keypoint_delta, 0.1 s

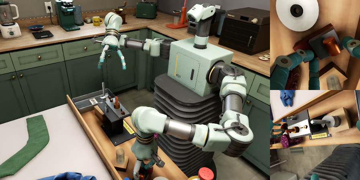R -130 444 933, -8 76 -64, 27 63 72, 142, tips 0 -82 147, 71 41 147, -71 41 147. L 42 657 487, 1 100 0, -46 0 -89, 36, tips 0 57 146, 7 -7 147, -7 -7 146. Base. Camera 725, 1 54 84, 100 -1 0

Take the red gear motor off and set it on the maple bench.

R500500500t500500500m500500500 L502479504496500492504500507t500496501i510496500m489495501 B500500500
